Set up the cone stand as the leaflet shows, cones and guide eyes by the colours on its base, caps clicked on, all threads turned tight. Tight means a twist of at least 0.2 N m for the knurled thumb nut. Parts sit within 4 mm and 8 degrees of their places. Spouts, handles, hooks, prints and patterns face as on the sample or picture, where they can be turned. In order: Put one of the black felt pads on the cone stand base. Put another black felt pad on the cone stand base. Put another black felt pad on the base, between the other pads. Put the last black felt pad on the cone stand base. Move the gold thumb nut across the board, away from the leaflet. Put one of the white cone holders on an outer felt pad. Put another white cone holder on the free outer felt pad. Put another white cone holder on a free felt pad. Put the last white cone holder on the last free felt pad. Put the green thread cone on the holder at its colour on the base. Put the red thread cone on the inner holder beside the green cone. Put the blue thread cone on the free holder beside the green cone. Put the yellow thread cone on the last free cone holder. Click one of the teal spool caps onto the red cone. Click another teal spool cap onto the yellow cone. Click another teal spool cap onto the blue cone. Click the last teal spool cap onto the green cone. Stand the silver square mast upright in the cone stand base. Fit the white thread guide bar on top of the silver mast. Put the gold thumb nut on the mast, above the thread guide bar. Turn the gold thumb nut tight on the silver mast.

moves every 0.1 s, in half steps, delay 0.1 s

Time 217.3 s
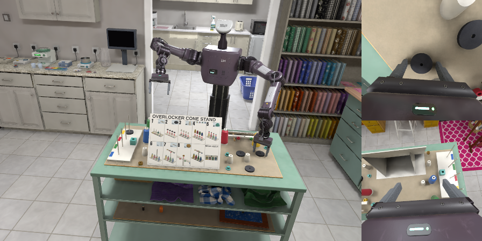C528 R471668658496582442400500506110e460611772 L644753618500600500417500556075e667642677

hold
L500498503
L500498503500500500497
hold
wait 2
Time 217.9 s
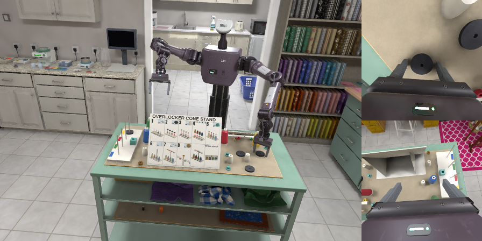C528 R471668658496582442400500506110e460611772 L644753618500600500417500556072e667642677

L500498503500500500497
hold
L500498503500500500497
hold
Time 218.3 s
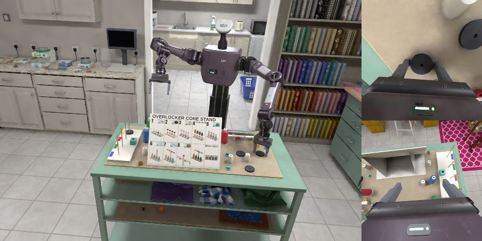C528 R471668658496582443400500506110e460611772 L644753618500600500417500556066e667642677

L501498501500500500497
hold
L500498503500500500497
hold
